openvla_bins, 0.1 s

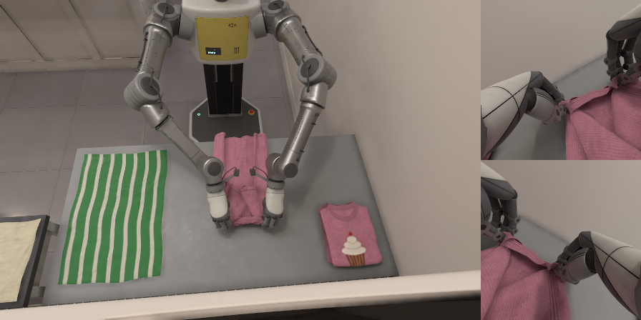R -48 238 1004, 15 66 74, 8 73 -67, 0, tips 18 48 132, 23 63 137, 6 59 135, -11 53 131. L 94 232 1010, -16 68 72, -8 -73 67, 0, tips 19 -50 131, 23 -65 136, 6 -61 135, -11 -56 131. Base. Camera 1844, 3 -45 -89

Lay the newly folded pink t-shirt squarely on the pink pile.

128 130 129 132 128 128 0 128 128 128 128 128 128 128 128 128 128 128 128 128 130 129 132 128 128 0 128 128 128 128 128 128 128 128 128 128 128 128 128 128 128
